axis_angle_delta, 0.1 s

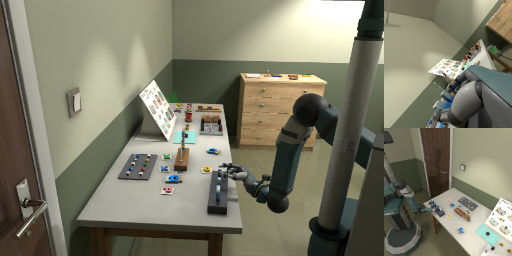R 104 591 94, -49 86 15, 87 49 5, 25, tips 16 19 124, 15 73 125, 7 45 63. Base. Camera -766 93 635, 75 56 -35, 60 -80 2

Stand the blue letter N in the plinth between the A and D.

position: 0.2 0.0 -0.3; rotation: -0.17 -0.82 -0.55 1.0; gripper: 1.0; thumb: 0.2 1.9 -0.4; index: 0.2 -1.7 -0.4; middle: 0.0 0.0 0.0
base: 0.0 0.0 0.0
